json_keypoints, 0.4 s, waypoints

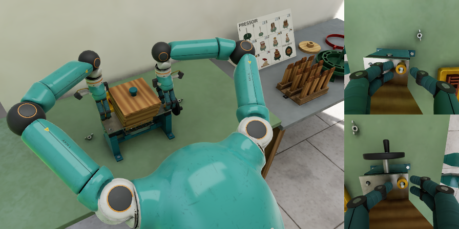R 456 -108 169, -7 -1 -100, -100 0 7, 33, tips 0 -26 145, 12 24 146, -12 24 146. L 530 134 170, -7 1 -100, 100 -1 -7, 31, tips 0 25 145, 12 -23 146, -12 -23 146. Base. Camera -283 274 921, 62 -35 -70, -49 -87 -1
{"right": {"points": [464.8, -107.0, 288.8, 482.4, -107.6, 167.2, 429.7, -107.7, 171.1], "thumb": [0.0, -26.2, 145.3], "index": [11.5, 24.0, 146.3], "middle": [-11.5, 23.7, 146.1]}, "left": {"points": [538.0, 133.2, 289.9, 555.4, 133.5, 168.5, 504.5, 134.1, 171.9], "thumb": [0.0, 24.9, 145.2], "index": [11.5, -23.4, 146.3], "middle": [-11.5, -23.1, 146.2]}, "base": [0.0, 0.0, 0.000]}

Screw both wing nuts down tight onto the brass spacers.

{"right": {"points": [482.7, -125.1, 313.2, 502.7, -125.7, 191.4, 445.2, -125.8, 195.6], "thumb": [0.0, -28.4, 145.4], "index": [11.5, 26.4, 146.4], "middle": [-11.5, 26.7, 146.1]}, "left": {"points": [554.0, 150.6, 313.0, 573.3, 150.6, 191.3, 517.3, 151.6, 195.4], "thumb": [0.0, 27.1, 145.2], "index": [11.5, -26.1, 146.3], "middle": [-11.5, -26.0, 146.2]}, "base": [-0.1, -0.1, 0.000]}
